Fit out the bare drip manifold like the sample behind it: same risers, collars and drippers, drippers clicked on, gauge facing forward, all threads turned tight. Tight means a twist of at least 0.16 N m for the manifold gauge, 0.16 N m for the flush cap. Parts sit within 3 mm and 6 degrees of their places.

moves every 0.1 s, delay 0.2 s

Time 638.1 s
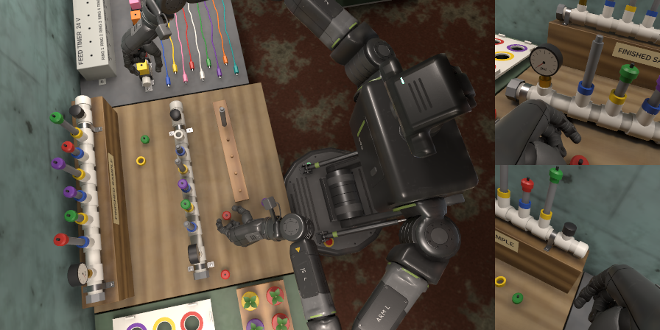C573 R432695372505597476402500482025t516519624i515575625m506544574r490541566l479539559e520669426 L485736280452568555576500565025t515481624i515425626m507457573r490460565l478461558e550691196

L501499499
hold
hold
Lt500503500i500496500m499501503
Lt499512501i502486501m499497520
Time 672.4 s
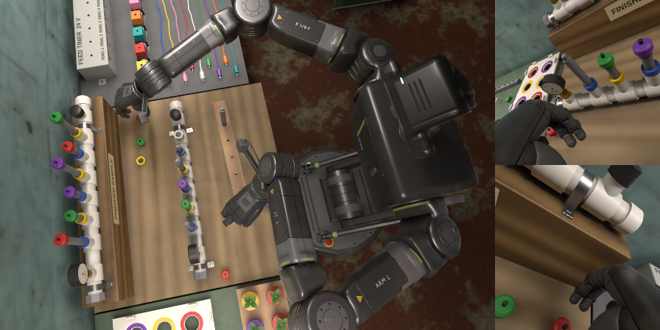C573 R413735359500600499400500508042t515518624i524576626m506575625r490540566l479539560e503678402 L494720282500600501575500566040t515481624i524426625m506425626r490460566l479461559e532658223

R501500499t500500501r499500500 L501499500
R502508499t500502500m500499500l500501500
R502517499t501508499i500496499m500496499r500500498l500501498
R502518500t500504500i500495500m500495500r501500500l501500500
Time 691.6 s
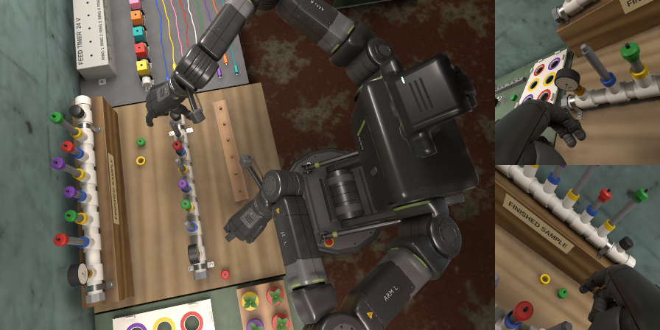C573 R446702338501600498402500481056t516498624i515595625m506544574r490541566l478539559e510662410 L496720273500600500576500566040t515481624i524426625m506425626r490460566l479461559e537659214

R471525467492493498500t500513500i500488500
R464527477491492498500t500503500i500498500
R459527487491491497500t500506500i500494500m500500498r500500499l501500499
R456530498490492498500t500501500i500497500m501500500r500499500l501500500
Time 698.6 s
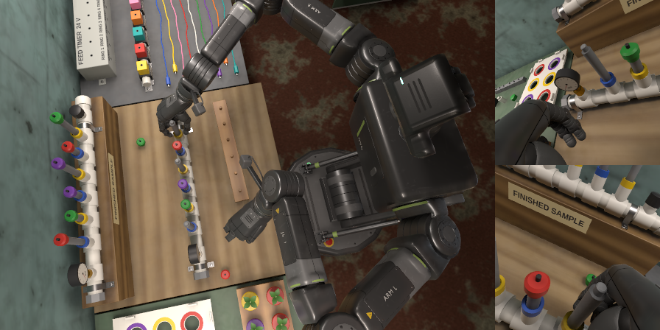C573 R448727340506595471402501482019t515523624i515571625m507544567r490542560l479541554e515679423 L496720273500600500576500565040t515481624i524426625m506425626r490460566l479461559e537659214

R500486503t500499500r500499503
R501489502m500500502r500500502
R501493501r500500502
Rl501500501
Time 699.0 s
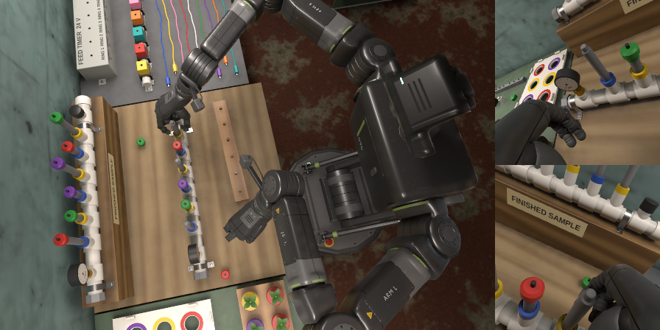C573 R447723341506595471402500482022t515521624i515573625m507543573r490539564l478539559e516678424 L496720273500600500576500565040t515481624i524426625m506425626r490460566l479461559e537659214

Rr500501501
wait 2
Rt500496501i501505501m499500505
Rt500487502i501516502m499502521
Rt500476501i503523501m498522542
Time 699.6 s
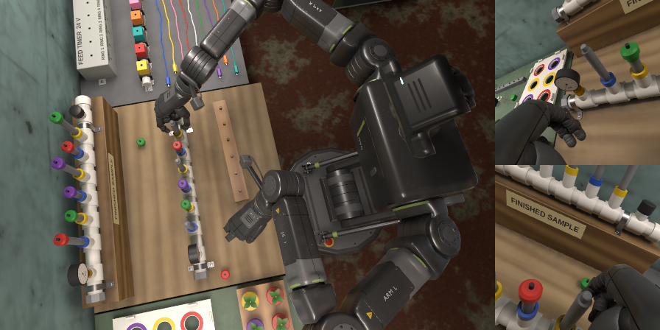C573 R447722342506595471402501482022t515521624i515573625m507543574r490540566l479539560e516678424 L496720273500600500576500565040t515481624i524426625m506425626r490460566l479461559e537659214

Rt500473498i507524498m498555544
Rt500480497i507517497m501557528
Rm502538507
Rt500496499m502517500
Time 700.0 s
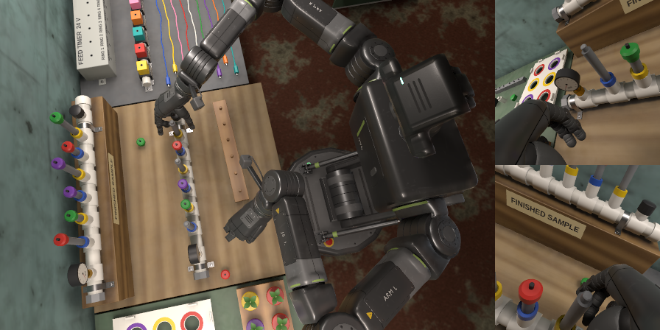C573 R447722342506595471402501482068t515498626i519597627m504565617r490540566l479539560e516678424 L496720273500600500576500565040t515481624i524426625m506425626r490460566l479461559e537659214

Ri501501500
R500498501t500508501i501494501m500496500
R497493506501500500500t500512501i500488501m500489499
R491489514502500501500t500513501i500488501m500489500
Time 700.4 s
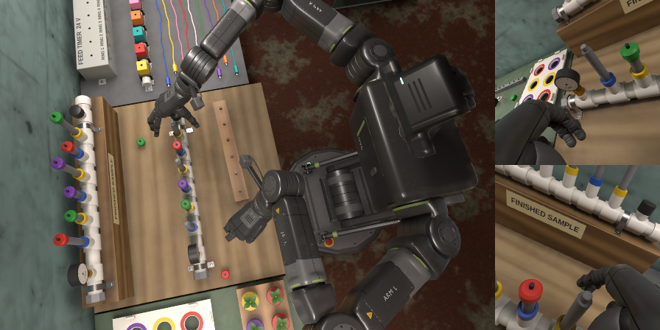C573 R447722342506595471402501482096t515487623i523606624m506606626r490540566l479539560e516678424 L496720273500600500576500565040t515481624i524426625m506425626r490460566l479461559e537659214

R483491526504500501500t500513500i500493499m500488500e503493502
R475498536506500501500t500513500i500492499m500487500e501497501
R468504539508500502500t500513500i500491499m500488500e499498498
R466508534509500502500t500512500i500489500m500488500e493503492
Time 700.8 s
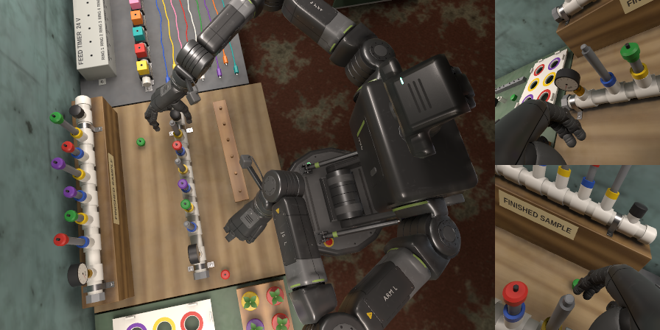C573 R444720346505596473402500482075t515502624i523592626m506593625r490540566l479539560e517677425 L496720273500600500576500565040t515481624i524426625m506425626r490460566l479461559e537659214

R465506515509500502500t500504500i500488500m500494500
R466508495508501502500t500502500i500495500m500495500
R469507471508500502500t500502500i500495500m500496500
R473508457509500502500t500503500
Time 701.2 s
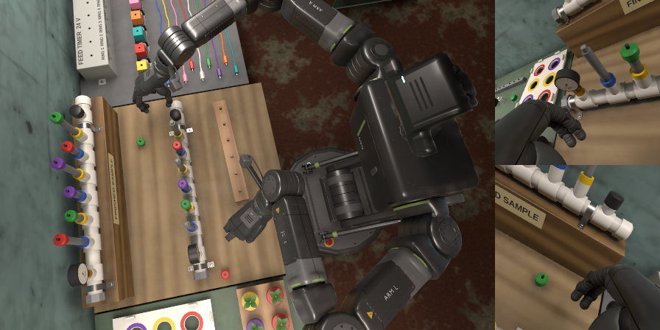C573 R429723360504599485402501482046t515516624i523577625m506578625r490540566l479539560e512676419 L496720273500600500576500565040t515481624i524426625m506425626r490460566l479461559e537659214

R478514450509500502500t500501500i500498500m500499500
R481519454508500503500t500506499i500496499m500497499r500500499l500500498e477503448
R488524469505500502500t500501500i500499500m500499500r500500501l500499500e485506463
R494522483503500502500t500505500i500498500m500497500r500500499l500500499
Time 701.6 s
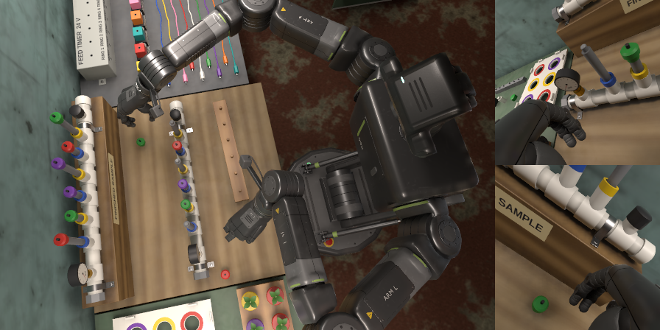C573 R418728345502600496402501482041t515518624i523574625m506575625r490540566l479539560e502677400 L496720273500600500576500566040t515481624i524426625m506425626r490460566l479461559e537659214

R499514495t500498501i500502501m500501501r500500501l500500501
hold
Rt500498500
hold
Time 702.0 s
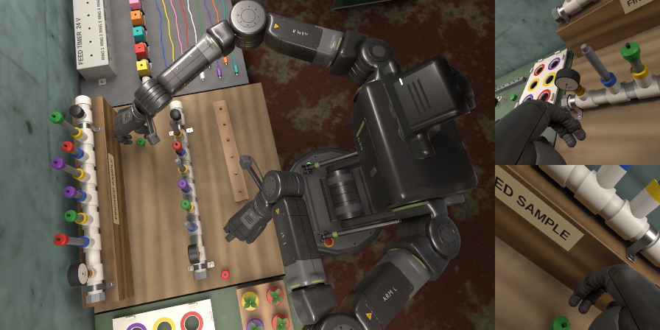C573 R416735339500600500402500482037t515521625i523574626m506573625r490540566l479539559e500679395 L496720273500600500576500565040t515481624i524426625m506425626r490460566l479461559e537659214

hold
R501509500t500504499i500497499m500498499
R500517500t500510499i500494499m500495499r500500498l500500498
R501520500t500505500i500494500m500495500r500500499l501500500
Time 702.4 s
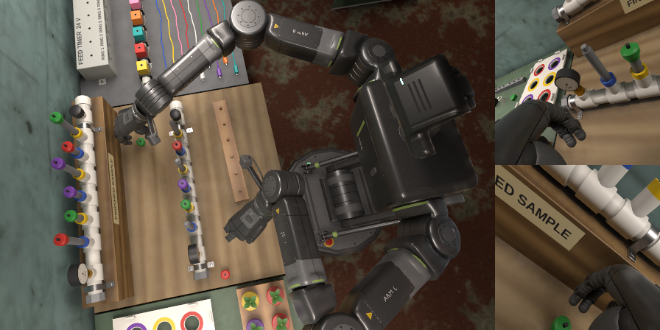C573 R416735339500600500402500482039t515520624i523574626m506574626r490540566l479539560e500679395 L496720273500600500576500565040t515481624i524426625m506425626r490460566l479461559e537659214

R501512499t500503500m500496500r500499500
R501505499500500500500t500502500i500496500m500496500r500500501l500500501
Rt500502500i500494500m500495500
Rt500502501
